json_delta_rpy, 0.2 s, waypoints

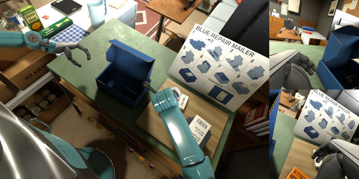R 535 -177 119, 6 16 -98, 93 -36 0, 63, tips 15 8 125, 21 85 126, 4 86 125. L 463 257 122, 0 -82 -57, -100 0 0, 47, tips 15 -16 124, 21 -78 125, 4 -78 125. Base. Camera 179 -198 720, 45 23 -86, 58 -81 9

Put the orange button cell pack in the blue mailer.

{"right": {"position": {"x": -0.2, "y": 0.7, "z": -6.5}, "rotation": {"roll": -0.1, "pitch": 0.0, "yaw": -0.5}, "grip": 0.65, "thumb": {"thumb_x": -0.1, "thumb_y": -0.3, "thumb_z": 0.0}, "index": {"index_x": 0.0, "index_y": 0.2, "index_z": 0.0}}, "left": {"position": {"x": 0.3, "y": 0.0, "z": -0.2}, "thumb": {"thumb_x": 0.1, "thumb_y": 0.3, "thumb_z": 0.0}, "index": {"index_x": 0.0, "index_y": -0.2, "index_z": 0.0}, "middle": {"middle_x": 0.0, "middle_y": -0.1, "middle_z": 0.0}}}
